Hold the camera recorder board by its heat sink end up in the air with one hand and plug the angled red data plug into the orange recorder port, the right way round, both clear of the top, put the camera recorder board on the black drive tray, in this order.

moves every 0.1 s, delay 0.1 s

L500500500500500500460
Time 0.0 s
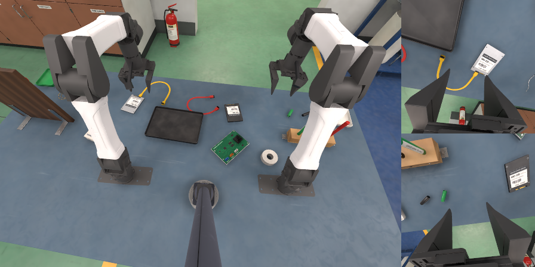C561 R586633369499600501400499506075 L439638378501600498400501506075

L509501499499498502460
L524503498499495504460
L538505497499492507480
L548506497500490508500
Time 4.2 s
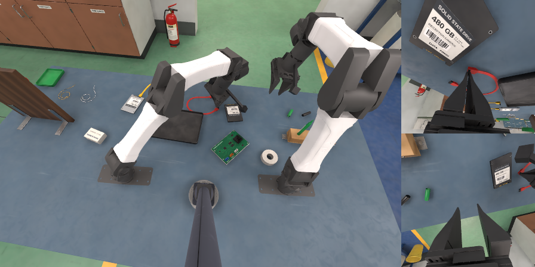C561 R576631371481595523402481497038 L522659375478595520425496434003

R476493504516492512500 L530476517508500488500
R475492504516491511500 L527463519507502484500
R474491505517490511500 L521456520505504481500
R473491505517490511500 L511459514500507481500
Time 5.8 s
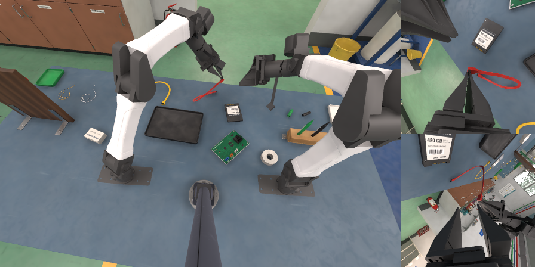C561 R541621377419538544443461428038 L523623386559581502425556464003

R476500499510485507500 L488473501506511482500
R477497501510486507500 L487474501507510482500
R479493503510487506500 L486475501508510483500
R479493505507489505500 L487475500508509484500
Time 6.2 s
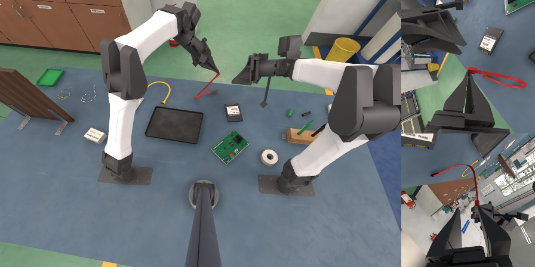C561 R533620378410526535458467415038 L519616387573568497434571475003

R478491507505492503500 L489477501508508484500
R479490510 L490479500508507486500
R482490511502499501500 L492482500507506489500
R488494510 L495486500
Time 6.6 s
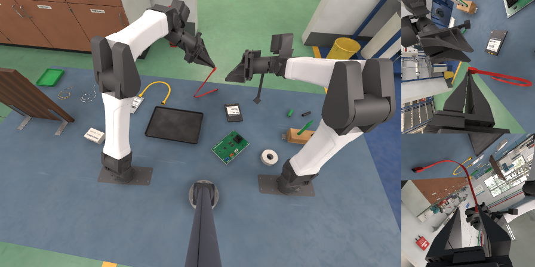C561 R525617380406520527468471410038 L514610387585552492447584488003

L497488500504502496500
hold
hold
hold
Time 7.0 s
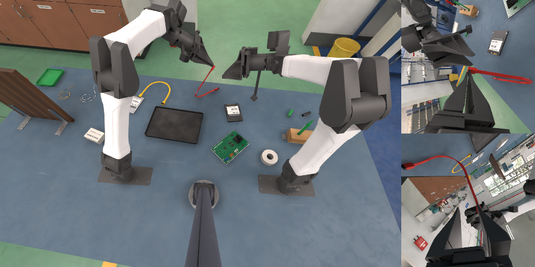C561 R524616381406520527468471410038 L514609387586550491450586491003

hold
hold
hold
hold
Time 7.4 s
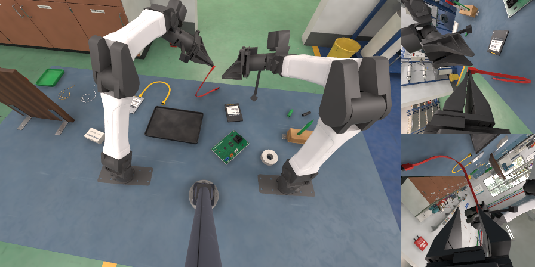C561 R524616381406520527468471410038 L514609387586550492450586491003

R491493500504502501500
R484486496507504501500
R481483492508505502500
R482482492508505503500
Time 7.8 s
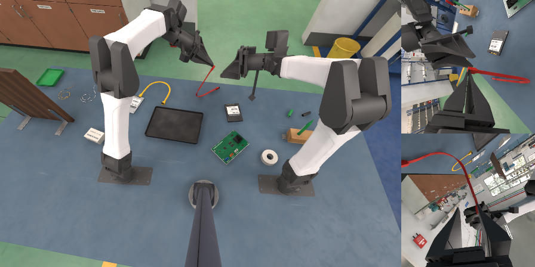C561 R520614381406518531466475409038 L514609387586550492450586491003

R485479496508504504500
R487479500506503503500
R490488502503502502500
R491496503500501500500
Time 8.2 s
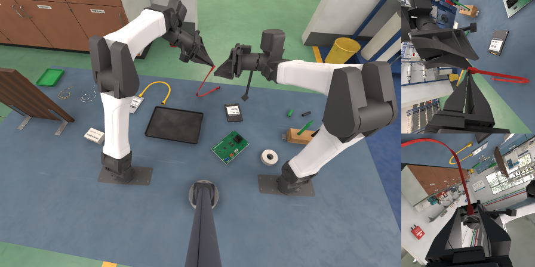C561 R515610380408513536462480410038 L514609387586550492450586491003

R494496503500500500500
hold
hold
hold
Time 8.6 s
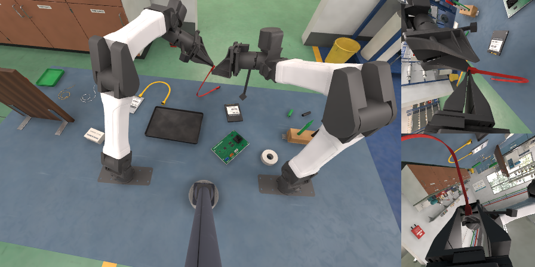C561 R513608380408513536462480410038 L514609387586550492450586491003

hold
R498499504
R498497505
R497497505
R496498504
hold
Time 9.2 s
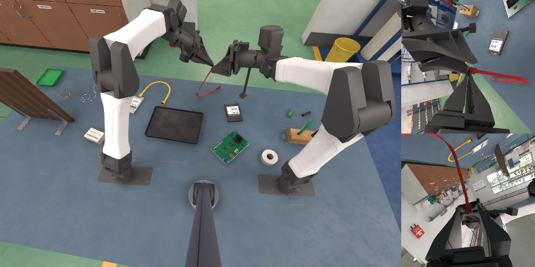C561 R513607381408513536462480410038 L514609387586550492450586491003

hold
hold
R498501502498501500462
hold
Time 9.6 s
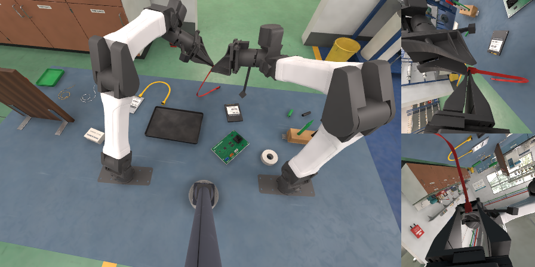C561 R513607381408512536462480410034 L514609387586550492450586491003

hold
hold
L499491499
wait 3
L499491499502500498540
L499491499502500498540
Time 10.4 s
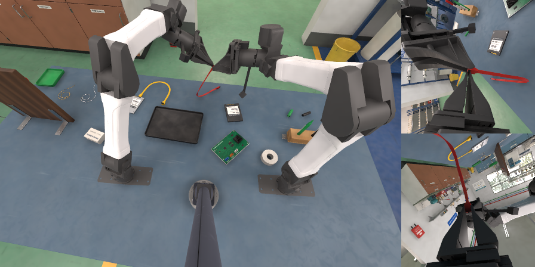C561 R513607381408512536462480410013 L514609387586550492450586491003

L499491499502500498540
L499492499502500498527
hold
hold
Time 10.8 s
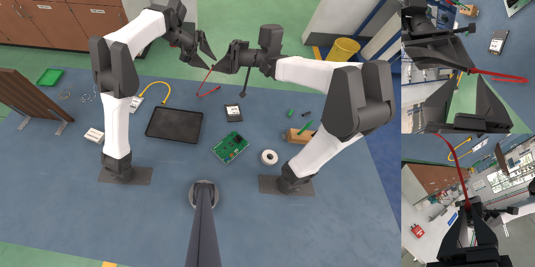C561 R513607381408513536462480410013 L514609387586550492450586491045

R507501501500500499500 L495492500501500499500
R522500498501499499500 L488492504499500499500
R536500495501498498500 L486493502496500502500
R547499494 L491497498493499505500
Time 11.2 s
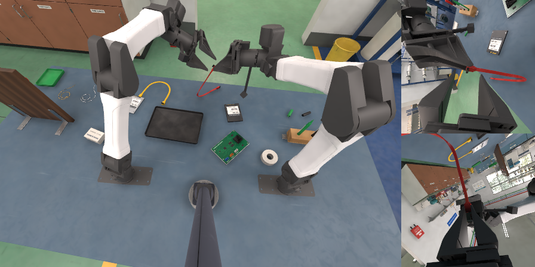C561 R518607381407513535463481409013 L511608388586550491449586490052

R549497492 L498504488489497509500
R546496491 L502507482487495512500
R540495492 L508508475486495514500
R534494495502500501500 L512508471486496514500
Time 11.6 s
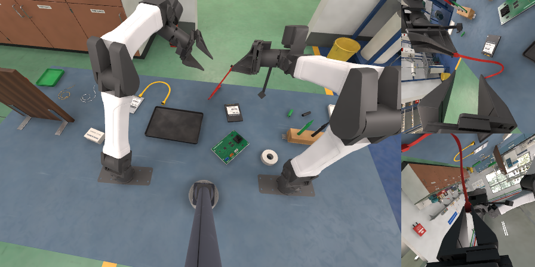C561 R536607380408514535463481409013 L511609384580558488440577476052

R528492497502500502500 L514509469487495515500
R524491498 L514509468489495516500
R517492497502500501500 L514510467490494516500
R509492498 L514512467491494517500
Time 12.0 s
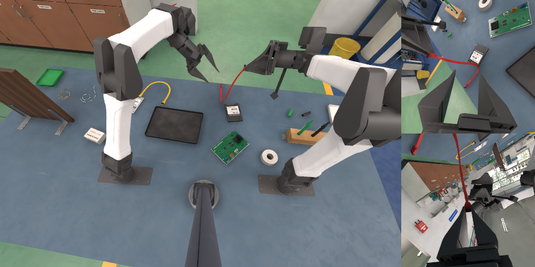C561 R546607379407513536462480409013 L517615373568571481429558461052

L514515466491494518500
L514516465492494518500
L513515464494493519500
L514514464496493520500
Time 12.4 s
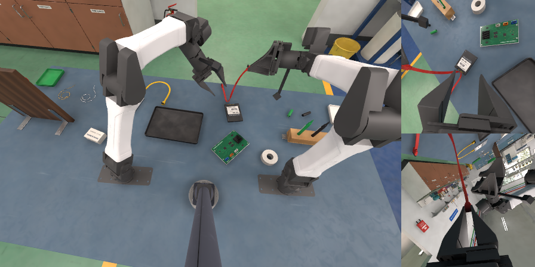C561 R547607379408513536462480410013 L523622360552582476422535449052

L515516464497494520500
L515522463498494521500
L516528462500493521500
L518532459502493522500
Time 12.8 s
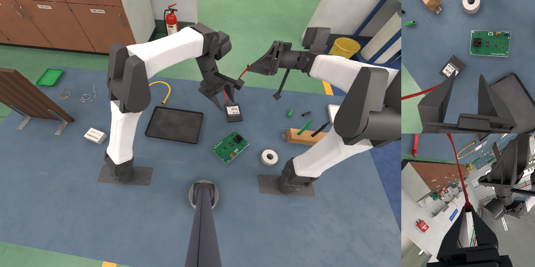C561 R547607379408513536462480410013 L530629347532592478420514442052

L519535460504493521500
L520535467506494516500
L515534477506495511500
L509534485504497507500
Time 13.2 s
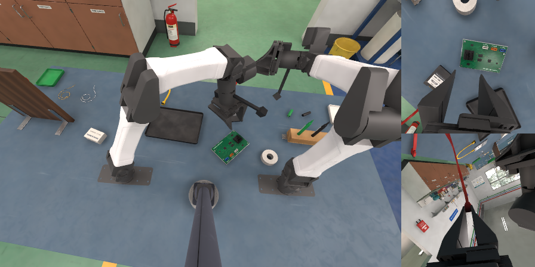C561 R547607379408513536462480410013 L537638335514598485423501436052

L502533491502498505500
L500531496
L500525499
L500516500
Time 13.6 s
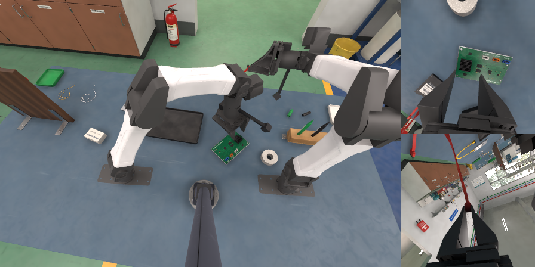C561 R547607379408513536462480410013 L539649330509599489425500434052

hold
hold
hold
hold
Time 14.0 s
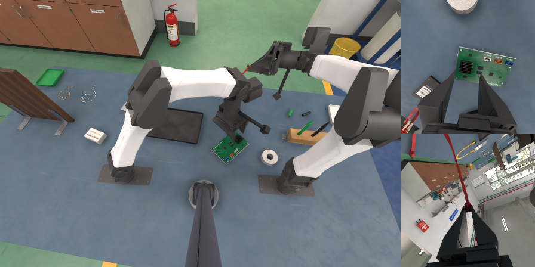C561 R547607379408513536462480410013 L539650330510599489425500434052

hold
hold
hold
hold
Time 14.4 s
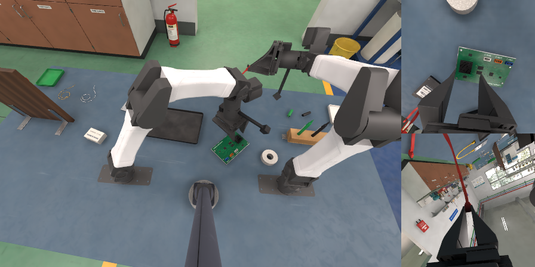C561 R547607379408513536462480410013 L539650330510599489425500434052

hold
hold
hold
hold
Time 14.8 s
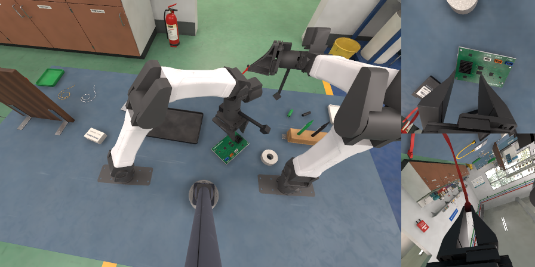C561 R547607379408513536462480410013 L539650330509599489425500434052

hold
hold
hold
hold
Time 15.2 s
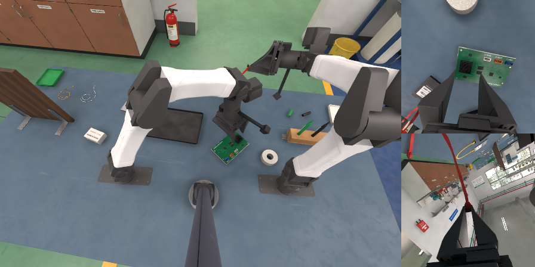C561 R547607379408513536462480410013 L539650330509599489425500434052

hold
hold
hold
L503511498497499502496
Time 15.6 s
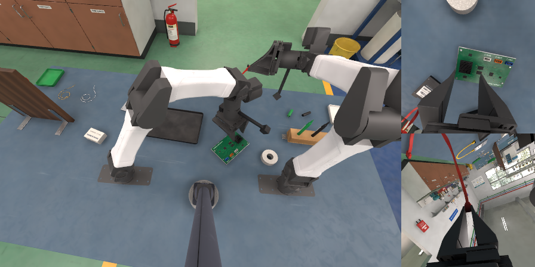C561 R547607379408513536462480410013 L539650330509599489425500434052

L507515497495499502500
L511517497495499501500
L512515499496499500500
L508514500
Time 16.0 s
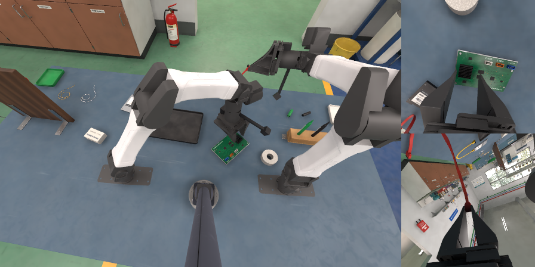C561 R547607379408513536462480410013 L541655330508598484425495434048

L504515499498499500500
L502512497
hold
L499509498
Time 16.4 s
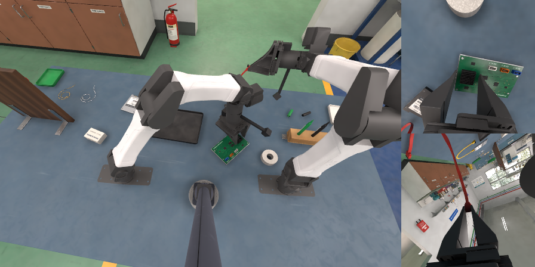C561 R548607379408513536462480410013 L543657330509598484425496434048

hold
L500507497499500501494
L499502500499500500500
L499497503500500498460
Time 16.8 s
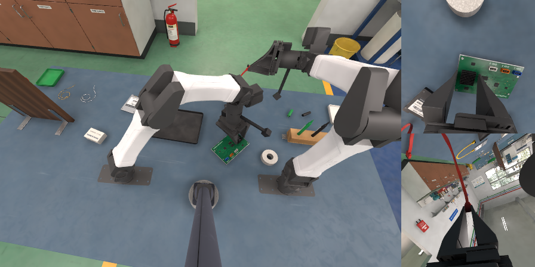C561 R548607379408513536462480410013 L543657330509598484425496433042

L500496501500500498460
L500497501500500498490
L500497501500500498490
L500495501501500498490
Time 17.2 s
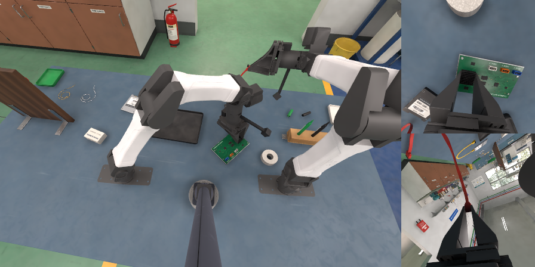C561 R548607379408513536462480410013 L542657330509598484426496433030

L500487500501500499500
L501476502
L500463506502500498500
L501454510505499495500
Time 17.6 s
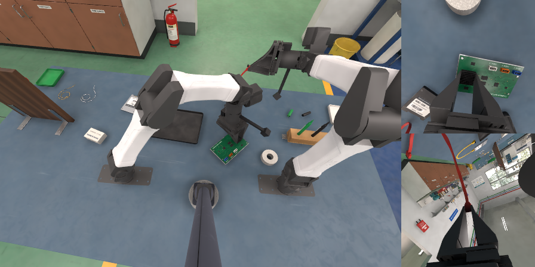C561 R548607379408513536462480410013 L541654330507598483426494433030

L498454518509498491500
L495456524512496487500
L492461529514495486500
L489466530515494486500
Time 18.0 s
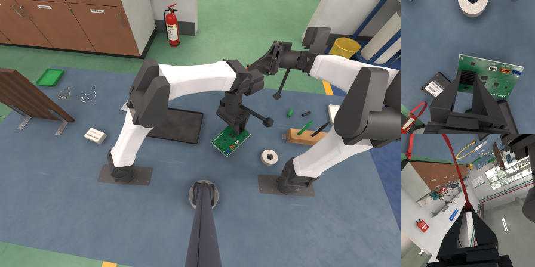C561 R548607379408513536462480410013 L540642337518598495429509431030

L488471531516494486500
L487473530516494486500
L488472530516494486500
L489470531517494486500
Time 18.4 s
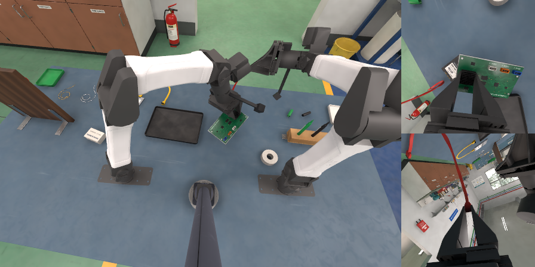C561 R548607379408513536462480410013 L535634349532594515438532429030

L490469531517493486500
R500493498502500500500 L490469531517493486500
R496497497497504501500 L489468531518493486500
R492502495491509501500 L488468531519492486500
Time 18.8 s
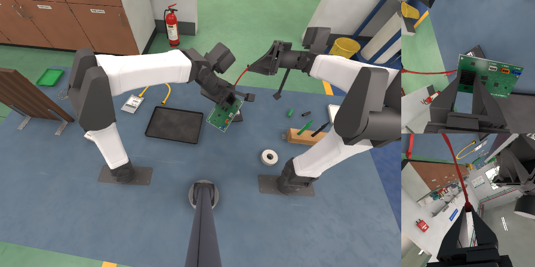C561 R547607379408513536462480410013 L531627360543583535451554432030

R489506494488512502500 L488466531519492486500
R487507493487512503500 L488465532519491487500
R487508493487513504500 L488463534519491487500
R488508493487513504500 L488463533519491487500
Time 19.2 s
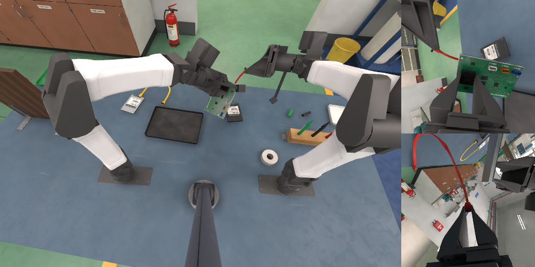C561 R543609377414517547450463422013 L526619371548568556466573440030

R488507493487513505500 L487463534519490487500
R488506494488513506500 L485463533519490487500
R488505494488514507500 L485462532519491488500
R487506493488514508500 L485462531519491489500
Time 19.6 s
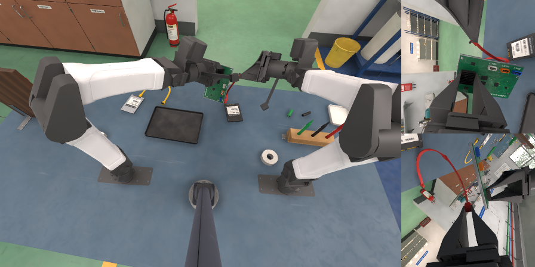C561 R539613375422522558441446440013 L521612382547550573483586452030

R488505492489514509500 L488467528516491490500
R489505492489513510500 L490474523513493492500
R489506493490513510500 L494480516509496494500
R489506494490513511500
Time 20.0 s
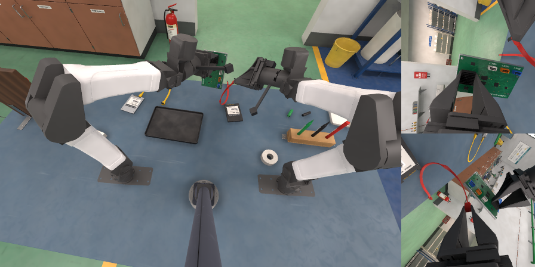C561 R534616372430524567439430463013 L517606391543536583493593463030

R489506493490513511500
R489504493490513512500
R488504492491513512500
R487504492491512513500
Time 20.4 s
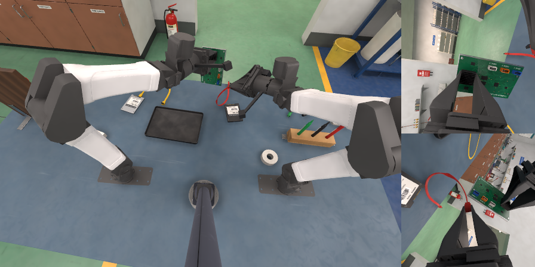C561 R530620370439526575446417485013 L516605392543535583494593464030

R488505492492512513500
R488505493492512514500
R488508493491512514500
R488510494491512514500
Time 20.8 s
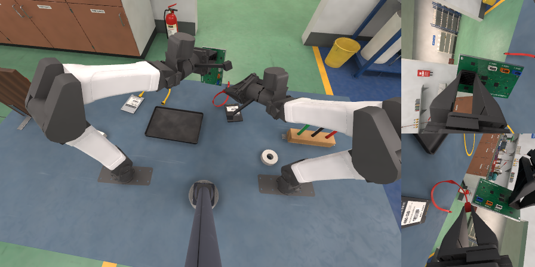C561 R525623368447527581460409505013 L516605392543535583494593464030

R488511493491512514500
R488513492491512514500
R488514492491511514500
R489513493491511513500
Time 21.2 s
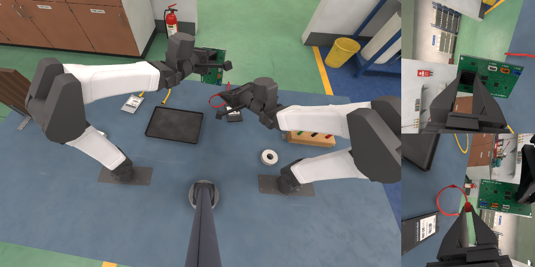C561 R520626365456528585480404521013 L516605392543535583494593464030

R488505497493510513500
R488498501496509512500
R493491507497506509500
R498485512498504506500
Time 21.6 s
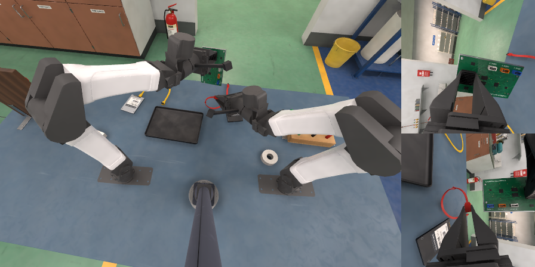C561 R516628364462529588499405531013 L516605392543535583494593464030

R500479515
R501480514
R502485510
hold
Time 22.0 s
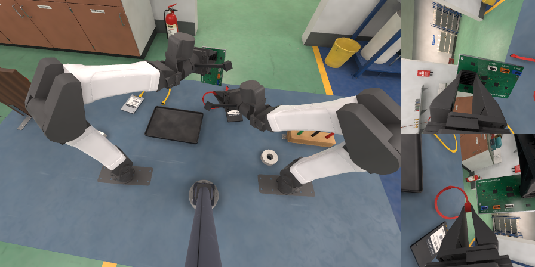C561 R516623369463529588502405532013 L516605392543535583494593464030

R500492502
hold
R500492501501499501500
hold
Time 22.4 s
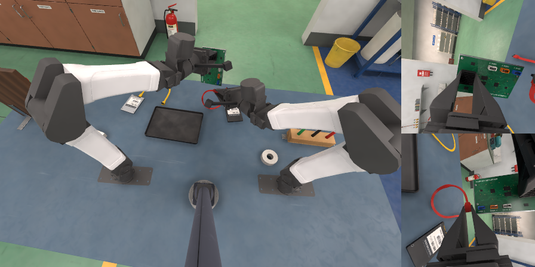C561 R517623369464529588502405532013 L516605392543535583494593464030

hold
hold
hold
hold
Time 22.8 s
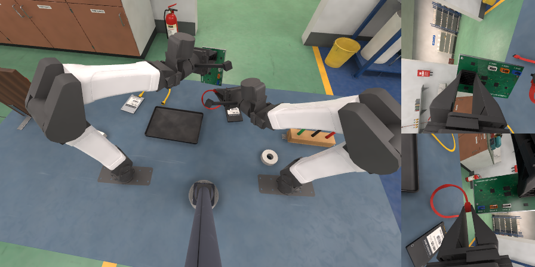C561 R517623369463529588502405532013 L516605392543535583494593464030

R496492498503498503500
R493489495506497505500
R496482496509498507500
R498480497508498506500
R499479500
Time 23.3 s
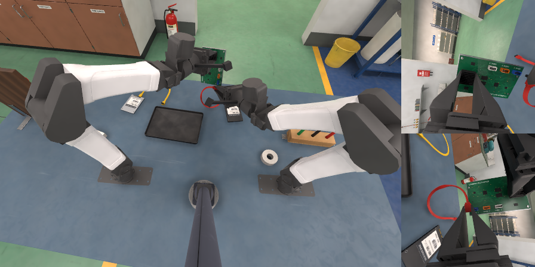C561 R516617369461519590508403524013 L516605392543535583494593464030

R500476503502498502500
R500474506
R502474509
R502482508
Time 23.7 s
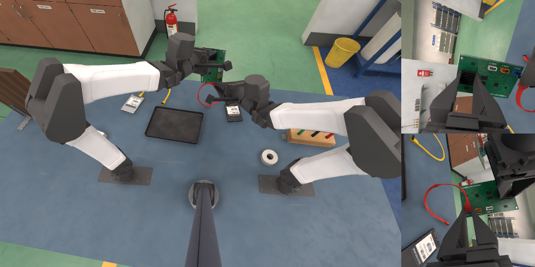C561 R516612370459518590508403523013 L516605392543535583494593464030

R502490507501499501500
R501493505500499500500
hold
hold
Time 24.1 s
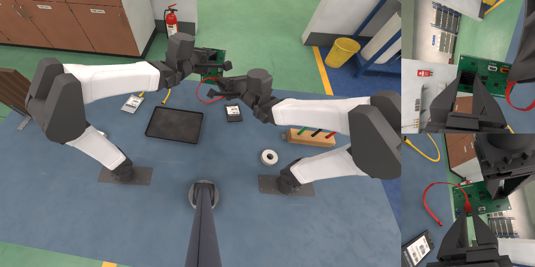C561 R517610373459517590509403523013 L516605392543535583494593464030

R499498501
hold
hold
hold
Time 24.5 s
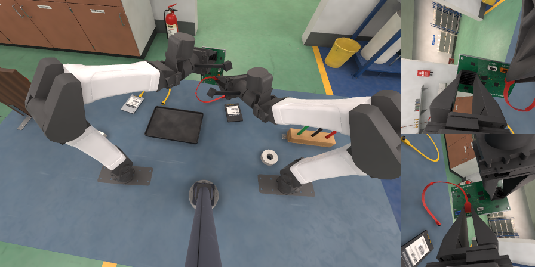C561 R517610373459517590509403523013 L516605392543535583494593464030

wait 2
R500499501 L501490504
R503499502500501499500 L503490502504501497500
R505500504500503499500 L505489501503502496500
R506501505500504498500 L507489500503503496500
R506501505500504498500 L506489501503503496500
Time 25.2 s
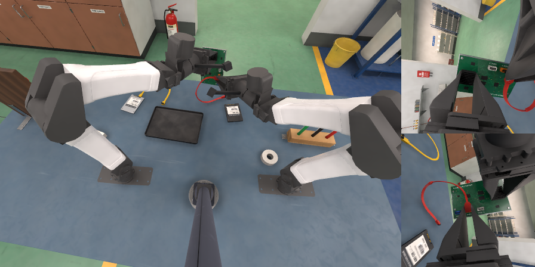C561 R518610373461518591509403523013 L517605391545535582494593464030

hold
hold
R503499502500502499500
hold
